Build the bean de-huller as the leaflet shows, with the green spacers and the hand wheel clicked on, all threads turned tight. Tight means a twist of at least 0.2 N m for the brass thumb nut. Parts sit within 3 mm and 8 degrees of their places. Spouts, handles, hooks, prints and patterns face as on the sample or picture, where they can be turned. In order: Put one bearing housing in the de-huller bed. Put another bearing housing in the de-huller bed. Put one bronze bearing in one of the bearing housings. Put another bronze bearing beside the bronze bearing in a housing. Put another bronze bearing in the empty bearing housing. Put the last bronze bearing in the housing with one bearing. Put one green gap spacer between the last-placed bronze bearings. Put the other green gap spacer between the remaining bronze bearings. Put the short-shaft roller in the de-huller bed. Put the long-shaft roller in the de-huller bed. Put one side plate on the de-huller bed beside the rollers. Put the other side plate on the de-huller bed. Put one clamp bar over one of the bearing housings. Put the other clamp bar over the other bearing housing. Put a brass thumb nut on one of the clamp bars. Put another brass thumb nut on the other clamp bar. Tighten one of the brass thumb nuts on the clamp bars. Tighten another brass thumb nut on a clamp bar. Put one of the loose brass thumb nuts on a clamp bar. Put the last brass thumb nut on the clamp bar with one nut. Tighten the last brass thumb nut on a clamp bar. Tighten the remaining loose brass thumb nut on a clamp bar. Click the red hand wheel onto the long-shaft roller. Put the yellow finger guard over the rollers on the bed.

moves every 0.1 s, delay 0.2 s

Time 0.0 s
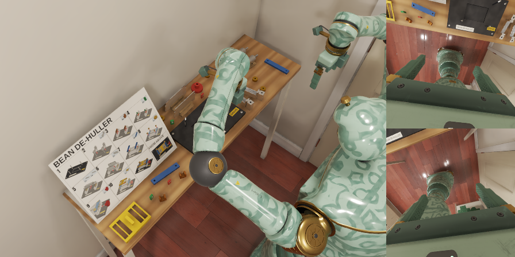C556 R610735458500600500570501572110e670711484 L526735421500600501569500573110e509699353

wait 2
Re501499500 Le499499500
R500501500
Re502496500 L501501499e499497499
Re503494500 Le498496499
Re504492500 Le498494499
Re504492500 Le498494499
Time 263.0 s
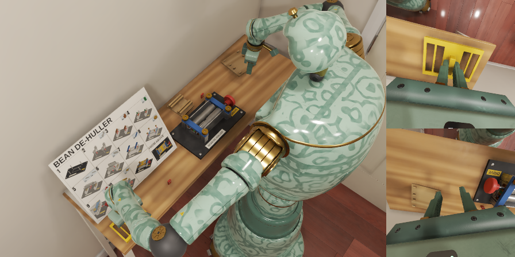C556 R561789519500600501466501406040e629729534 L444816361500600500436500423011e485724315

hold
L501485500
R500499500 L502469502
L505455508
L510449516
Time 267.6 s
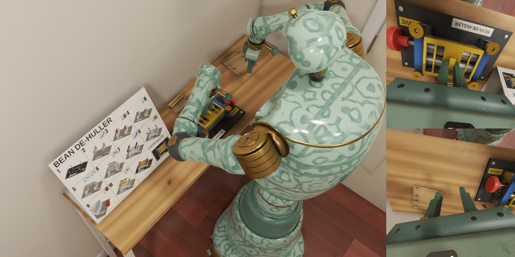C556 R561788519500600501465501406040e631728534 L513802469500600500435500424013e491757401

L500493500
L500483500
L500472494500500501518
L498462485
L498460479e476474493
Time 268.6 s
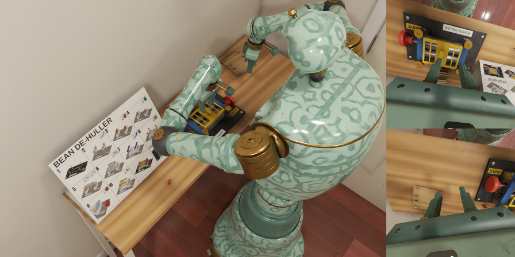C556 R561788519500600501465501406040e631728534 L512781461499600500436500424040e479743399

hold
hold
hold
hold
hold
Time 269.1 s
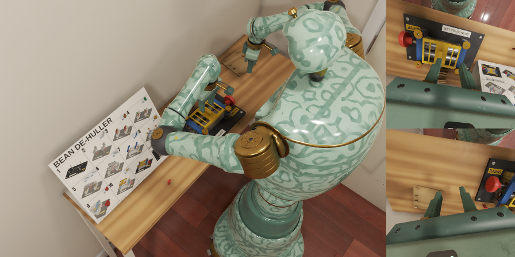C556 R561788519500600501465501406040e631728534 L512781460500600499436500424040e479743399

hold
hold
hold
hold
hold
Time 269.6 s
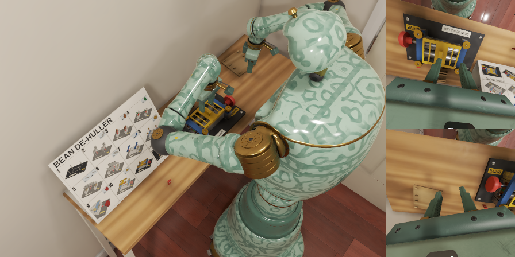C556 R561788519500600501465501406040e631728534 L512780461500600499436500424040e479743399

done
